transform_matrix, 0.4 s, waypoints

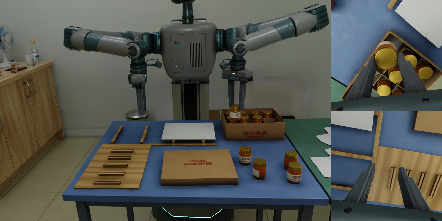R 545 -187 185, 0 0 -100, 100 4 0, 47. L 432 224 163, 0 0 -100, -68 -73 0, 43. Base. Camera 1677 62 603, -93 -12 -35, -11 99 -5
right matrix: -0.040 0.999 0.001 0.545 0.999 0.040 0.000 -0.187 0.000 0.001 -1.000 0.185; gripper: 0.047
left matrix: 0.733 -0.680 0.003 0.432 -0.680 -0.733 0.001 0.224 0.002 -0.003 -1.000 0.163; gripper: 0.043
base: 0.000 0.000 0.000

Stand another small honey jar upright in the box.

right matrix: -0.040 0.999 0.002 0.545 0.999 0.040 0.000 -0.187 0.000 0.002 -1.000 0.185
left matrix: 0.733 -0.680 -0.002 0.417 -0.680 -0.733 -0.002 0.217 0.000 0.003 -1.000 0.162; gripper: 0.030
